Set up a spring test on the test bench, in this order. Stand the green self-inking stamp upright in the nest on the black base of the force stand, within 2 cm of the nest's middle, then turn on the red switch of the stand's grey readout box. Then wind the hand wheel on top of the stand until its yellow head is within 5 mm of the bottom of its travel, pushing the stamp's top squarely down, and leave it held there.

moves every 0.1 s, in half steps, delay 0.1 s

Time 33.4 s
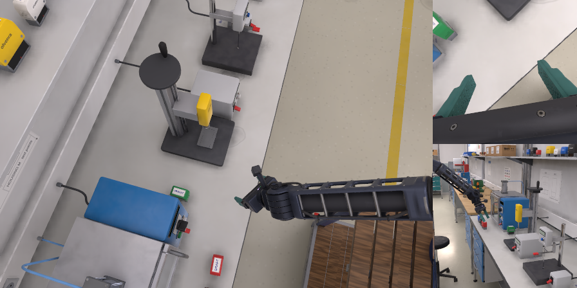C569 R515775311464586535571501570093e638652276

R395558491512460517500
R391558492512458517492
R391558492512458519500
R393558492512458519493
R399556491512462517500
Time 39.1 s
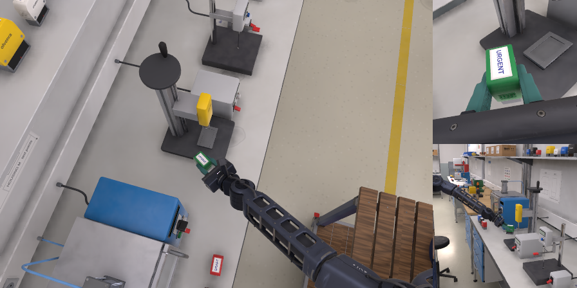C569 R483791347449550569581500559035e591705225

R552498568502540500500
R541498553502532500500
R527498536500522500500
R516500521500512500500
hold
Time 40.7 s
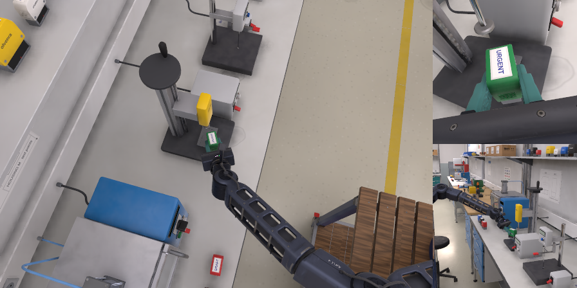C569 R488791363487550586599500515035e582723231

R481506532500546502500
R481506532500544500500
R483506534500544500500
R485506533500540500500
R489510531500534500500
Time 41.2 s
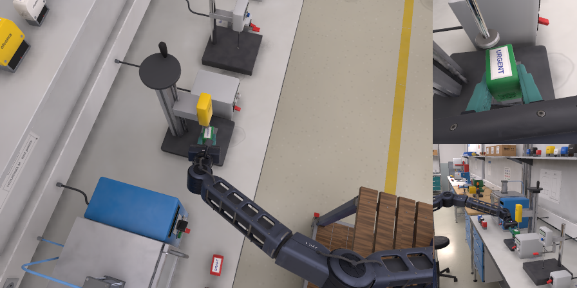C569 R484793371517550585598500481035e575738248

R494516525500524500500
R497520514500516500500
R499522506
R498516502
hold
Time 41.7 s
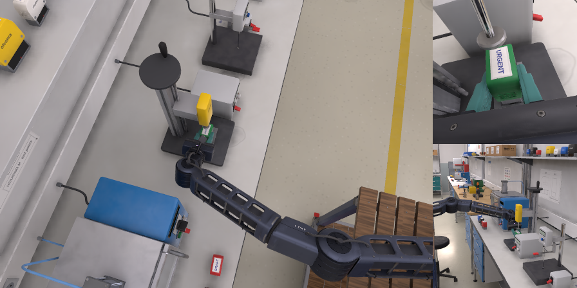C569 R483796373525550583596500472035e573746258

hold
R500502500500500500540
R500502500500500500540
R500502500500500500540
R500500500500500500540
R500498500500500500540
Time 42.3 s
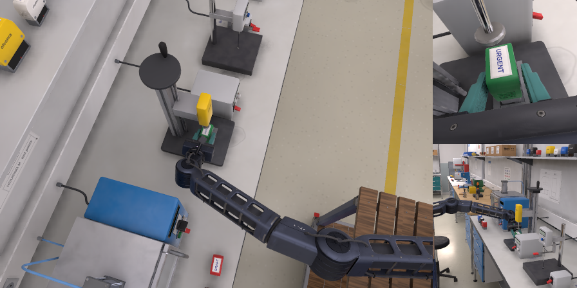C569 R483797373525550583596500471069e573747258

hold
hold
hold
R500500500498498500500
R500500498496496500500
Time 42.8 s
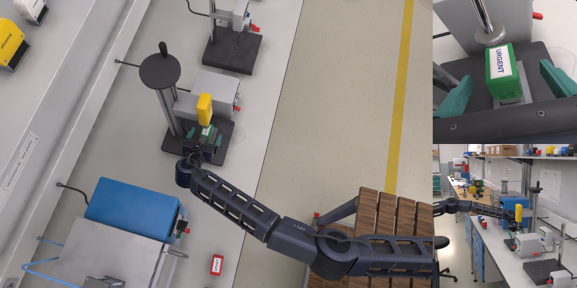C569 R483797373525550583596500472099e573747258

R502500496494492501500
R501500492488484501500
R501500486484474503500
R500500480478466504500
R502498474478462504500
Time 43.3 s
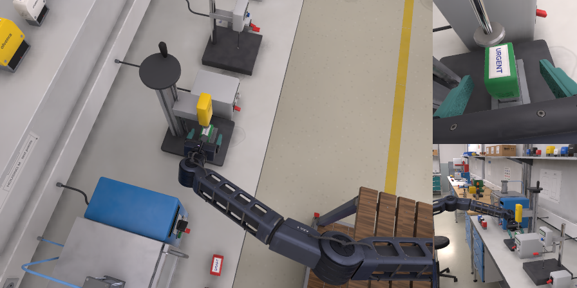C569 R483797372516556582598499482099e575737253

R508498473478458502500
R511498467482456502500
R519496464486454501500
R524496460492452501500
R528494457496452500500
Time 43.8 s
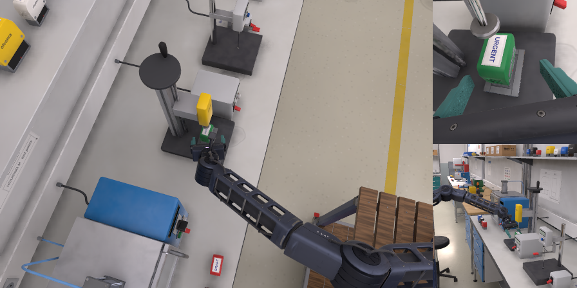C569 R485797366491566575599500513099e583715245

R533496463498452500494
R540496472500452500500
R547500484500452500481
R557504505500452500500
R567510526498452498475
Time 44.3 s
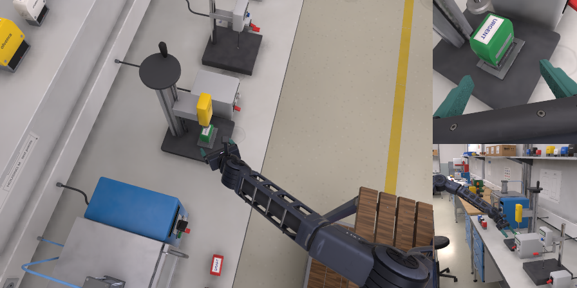C569 R494796360463566565587500549080e593694246

R572512542498452498500
R575514550498452500484
R571514554500454500500
R567516558500456500481e577438668
R562520565500456500500e575458668
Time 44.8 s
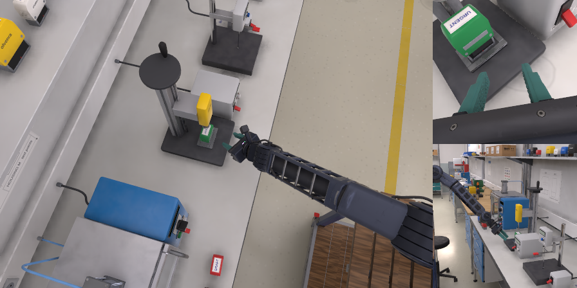C569 R508799369446567551569499573039e607677274

R559522573498454500480e569476663
R555528579498452500500e560494653
R554532584498452500500e558510651
R544536590498458500490e549524646
R529534596498466500500e538538635
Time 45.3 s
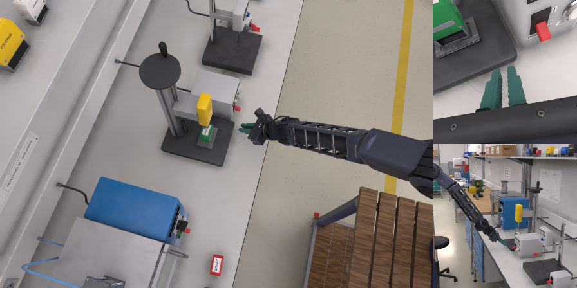C569 R520805385431567529539499592000e619675305

R510530589498476500500e522544606
R496522571
R492514545
R494504525500498500500
hold
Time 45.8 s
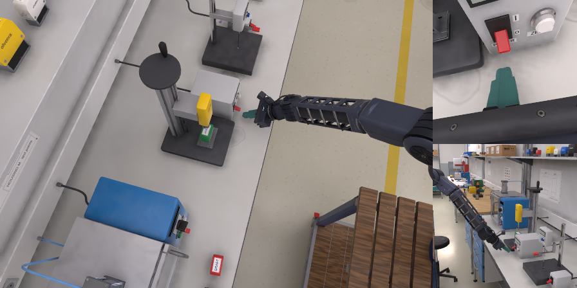C569 R520809398429567521528500596000e622682320

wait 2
R500500500
R498500500
R490500503
R480498506
R475494508
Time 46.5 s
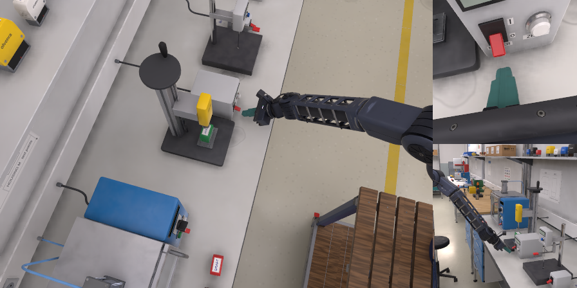C569 R519809399429567521528500596000e621683321

R475486508
R482478506
R492472501
R498472500
R498470500
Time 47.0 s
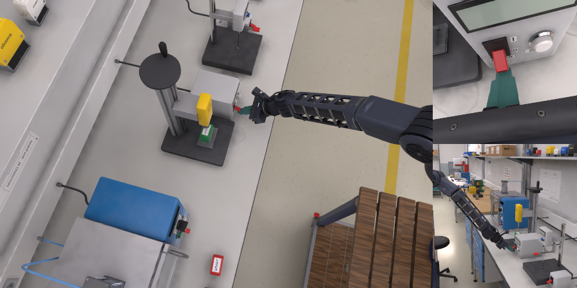C569 R516806400429567521528500596000e622682321

R494476501
hold
hold
hold
hold
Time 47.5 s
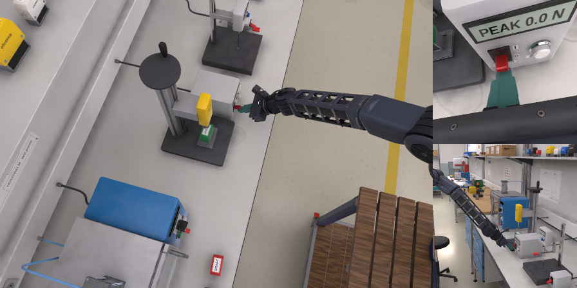C569 R515803400429567521528500596000e623681320

R512498497
R525496492
R551486483
R564470476500500500510e536452475
R548440472506496499507
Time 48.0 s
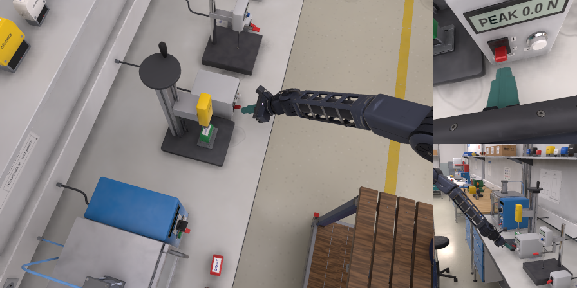C569 R522801398428567521528500596000e626677319

R517416470512490499509
R486398473524480498500
R470392477536472499507
R460390477550464498500e515462448
R456388478560458497504
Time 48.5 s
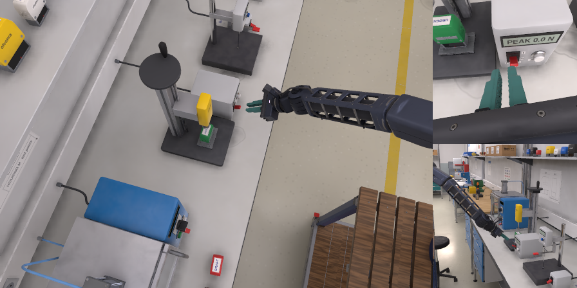C569 R521782393426563523514482597011e633666309

R456386480570454496500
R454386480574452495503
R456384482578454493500e505474443
R456386480582456493504
R456386480583458491500
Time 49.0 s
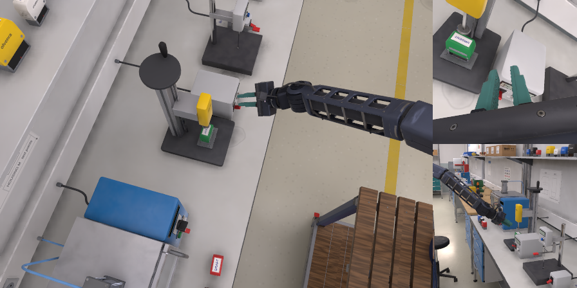C569 R511755388419551528480431569022e634660298

R456388480583460491503
R456386482585462488500
R456384480585464488504e492488438
R456386482587466488500e488492437
R456386480587468486503e484494437
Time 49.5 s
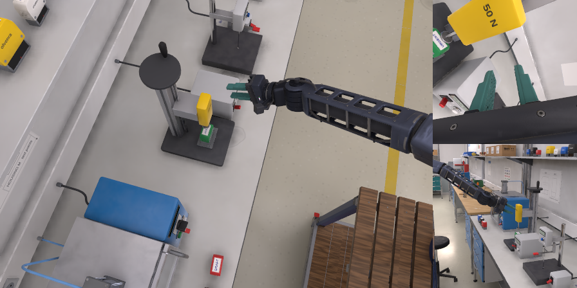C569 R503734385415541533463409516029e634657286

R458386480589470486500e484498437
R456386480591472484504e480500438
R454386482591476484500e475506440
R449388487591478482504e467514443
R441392493591482482500
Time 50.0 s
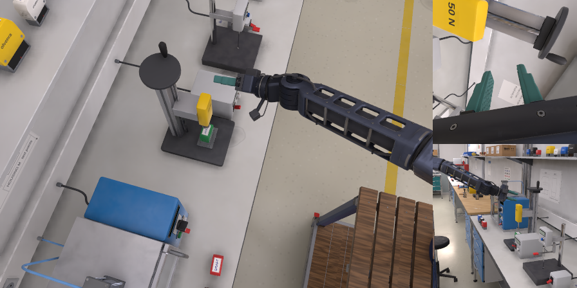C569 R493711381412527538456424452040e629657274

R434398502591484482505
R425406511589486482500
R417416519587490480504
R412430528577492483500
R413444532565494486500
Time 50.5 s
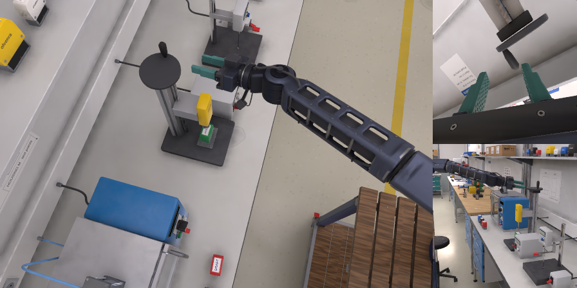C569 R476691384410514542456479413049e616667268

R431462532549496490500
R452476524535498493500
R473488514522500496500
R487494509
hold
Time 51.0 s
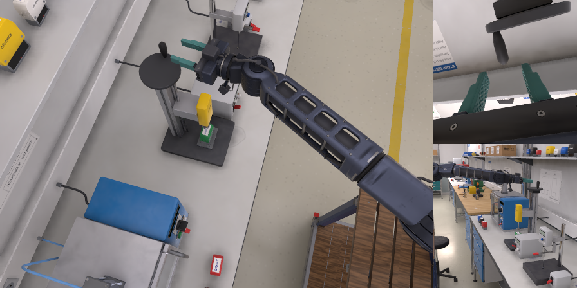C569 R468686388410509544456500410049e607677271

hold
hold
R490502505
R479506510500500500497
R458512522e473540535
R440514529e462556552
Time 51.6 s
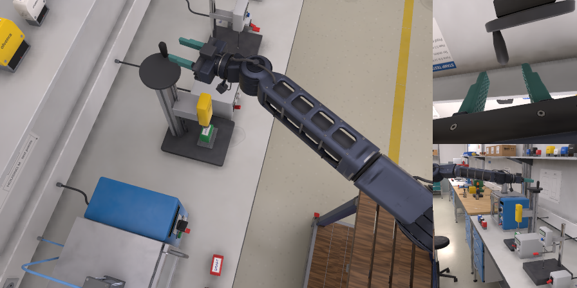C569 R466687389411509544456500410049e605679274

R433514532500500500497
R439512532500500500497
R450508525500500500497
R462506520500500500497
R477502512500500500497
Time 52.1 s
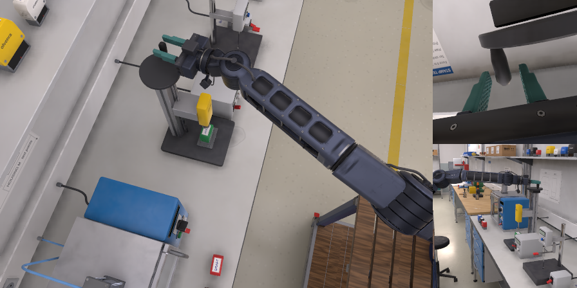C569 R453690395411509544456500410040e598691286

R490500505500500502496
hold
R500498498500500500497
R500498500
R500498500500500500497
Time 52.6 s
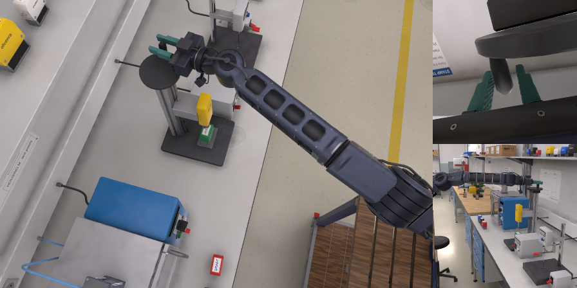C569 R451690396411509544456500410033e598692287

R500500500
R500500500500500500497
hold
R500500500500500500497
hold
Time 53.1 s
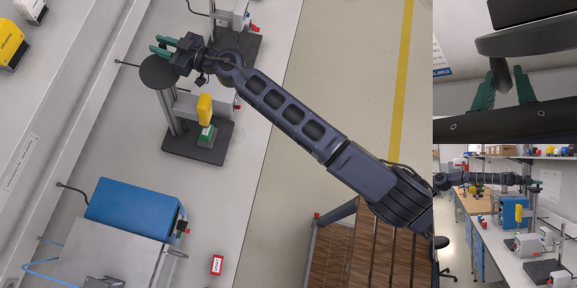C569 R451690396411509544456500410024e598692287

R500500500500500500497
hold
R500500498500500500497
hold
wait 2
R503500494
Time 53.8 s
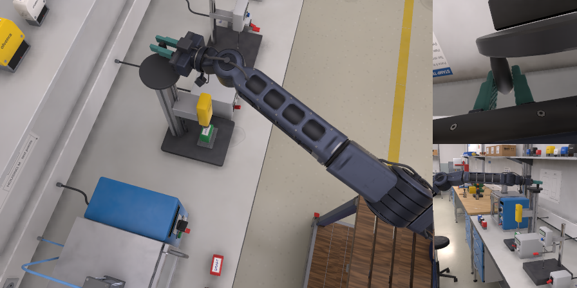C569 R452690396411509544456500410022e598692287

R511500487
R522500480
R534500473500500500497
R539500462500498500497
R542498456
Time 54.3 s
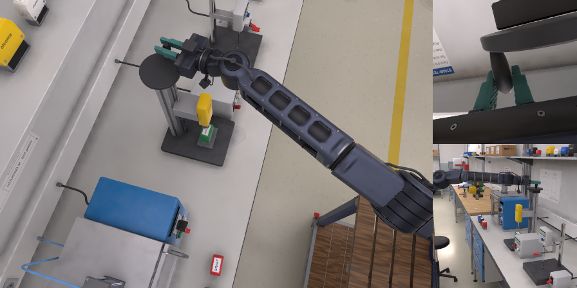C569 R457690393411509544455500411022e600687281

R538498450
R534498449
R528498449
R522498452
R512498455502502500497
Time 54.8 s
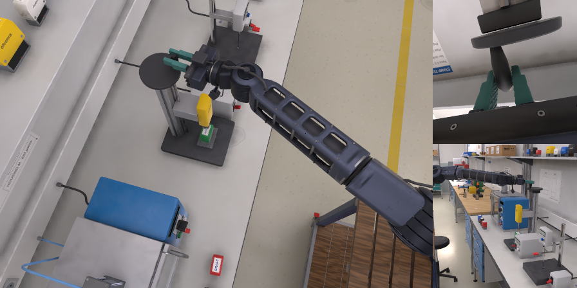C569 R462690383410509543456500410022e604680270

R506498453
R494498454
R482498461
R469498467
R457498470
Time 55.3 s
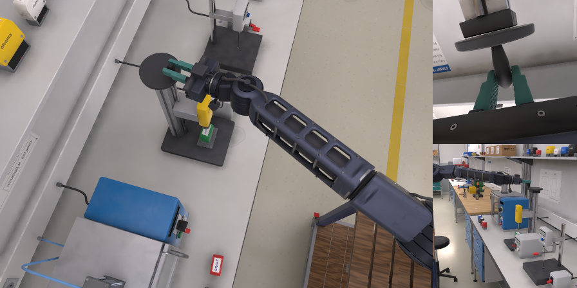C569 R460690375411508544455500410022e604679264

R448498481
R445500491
R438500500
R439500512e477538560
R440500521e478542572
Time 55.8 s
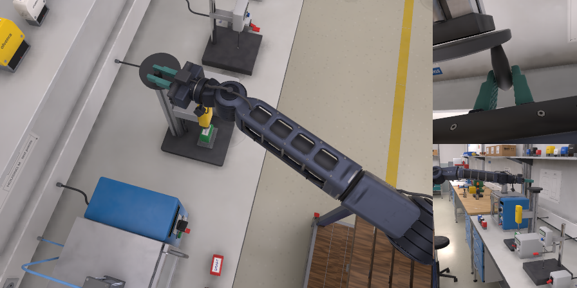C569 R449690372411508544456500410022e601684270

R443500531e477550580
R445500541e473560583
R454498546
R458498552
R467498553
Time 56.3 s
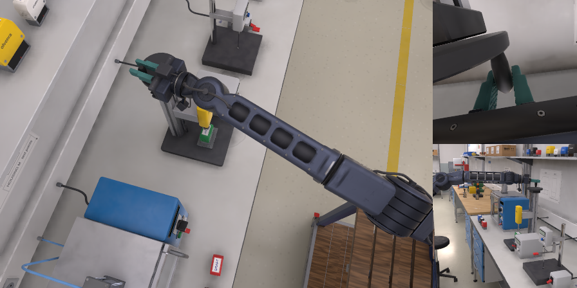C569 R438690379411509544455500410022e595696284

R473500553
R478500548
R488502545
R496502545
R508504543
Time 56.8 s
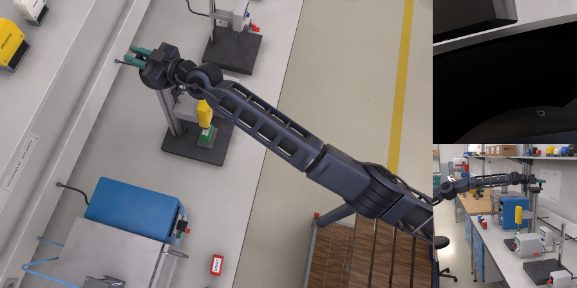C569 R435689390411508544456500410022e590710297

R518504543
R531502537
R543500532
R550500522
R555500511
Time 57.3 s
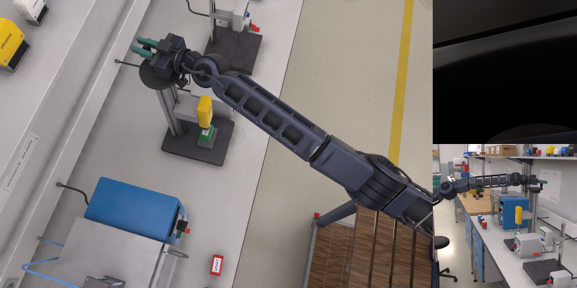C569 R442689396411508544456500410022e594704299

R558500501
R561500490
R562500478
R559500469
R555500459
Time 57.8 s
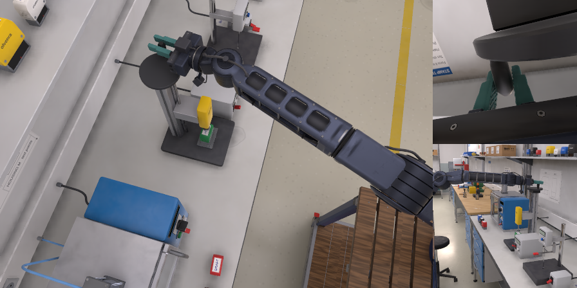C569 R453690396411508544456500410022e604686292

R550500455
R544500452
R538500450
R534500453
R528498455
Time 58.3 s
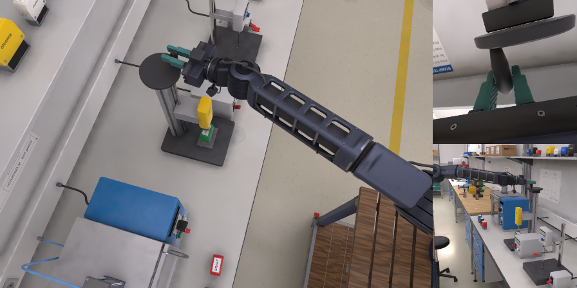C569 R461690386411508544456500410022e608677278

R518498458
R509498461
R503498468
R502496478
R501496486
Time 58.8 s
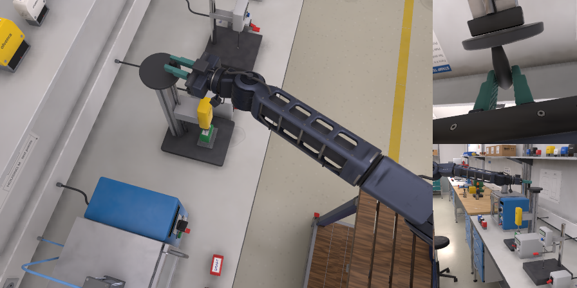C569 R462690379411508544456500410022e609674272

hold
hold
hold
R501496492
R497496486
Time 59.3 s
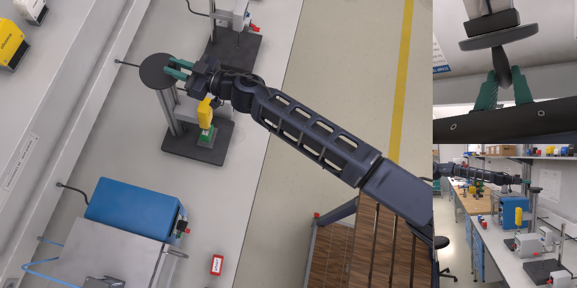C569 R462690378411509544456500410022e610674271

R488496479
R478496474
R461496473
R448498477500498500500
R434498486
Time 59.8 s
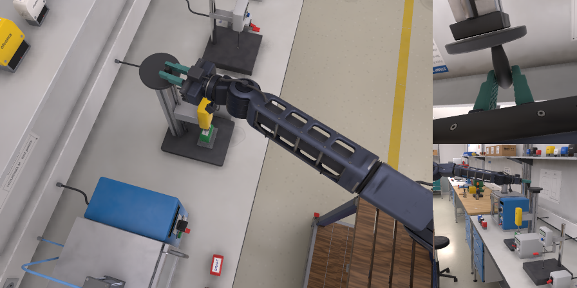C569 R457690373411509544455500410022e608675270

R430500498
R433500512
R440502521
R446508527e500536616
R456516526500500498500
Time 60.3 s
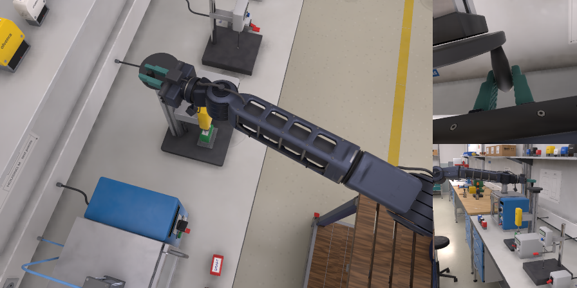C569 R443690373410509544456500410022e604683285

R470510525e523526626
R480498522500500500500e522526610
R484492518e514530589
R484490518
R482490522
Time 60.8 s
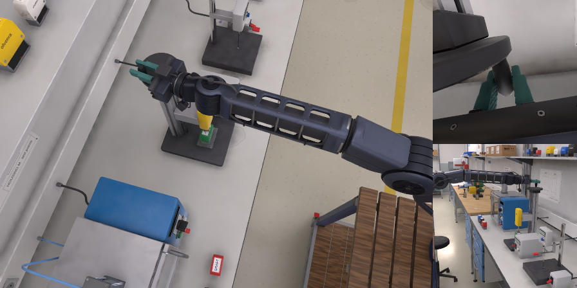C569 R438690378411509544456501410022e608689307

R475492532500498502497
R472492545
R475496554500498502500
R485500560
R499502558
